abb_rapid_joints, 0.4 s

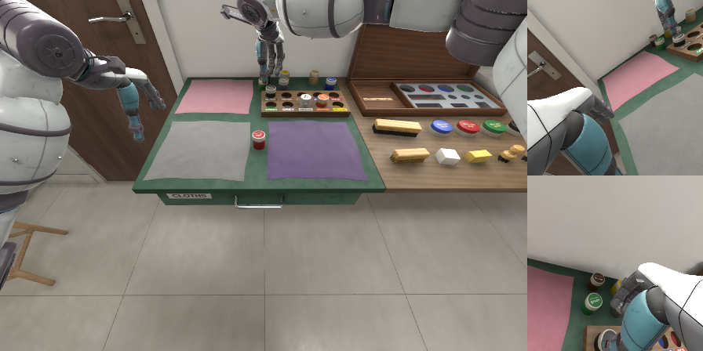R joints 138 15 -106 69 -111 76 -96, 972 -7 894, -1 0 -100, 90 -43 -1, 48, tips 21 24 153, 30 92 155, 6 92 155. L joints 71 47 -12 123 46 -103 32, 698 321 896, 0 0 -100, -100 0 0, 119, tips 21 13 152, 30 -130 154, 6 -130 154. Torso joints 276. Base. Camera 254 1 1218, 62 1 -79, 2 -100 0
T_ROB_R: MoveAbsJ [138.1,14.8,-106.1,69.4,-111.2,76.4,-95.8], vmax, fine, tool0;
T_ROB_R: g_MoveTo 48.5;
T_ROB_R: Set_thumb [21.3,23.6,153.0];
T_ROB_R: Set_index [30.2,92.4,154.7];
T_ROB_R: Set_middle [5.5,92.5,154.7];
T_ROB_L: MoveAbsJ [71.4,46.6,-12.4,123.3,46.0,-102.7,32.4], vmax, fine, tool0;
T_ROB_L: g_MoveTo 119.0;
T_ROB_L: Set_thumb [21.3,13.5,151.9];
T_ROB_L: Set_index [30.0,-129.6,153.6];
T_ROB_L: Set_middle [5.8,-130.1,154.5];
Set_torso [276.1];
Set_base [0.0,0.0,0.0];

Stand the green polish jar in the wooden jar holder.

T_ROB_R: MoveAbsJ [136.5,6.0,-106.5,54.2,-109.9,83.3,-88.9], vmax, fine, tool0;
T_ROB_R: g_MoveTo 48.7;
T_ROB_R: Set_thumb [21.5,23.3,153.0];
T_ROB_R: Set_index [30.2,92.5,154.6];
T_ROB_R: Set_middle [5.5,92.6,154.7];
T_ROB_L: MoveAbsJ [71.4,46.6,-12.4,123.3,46.1,-102.7,32.4], vmax, fine, tool0;
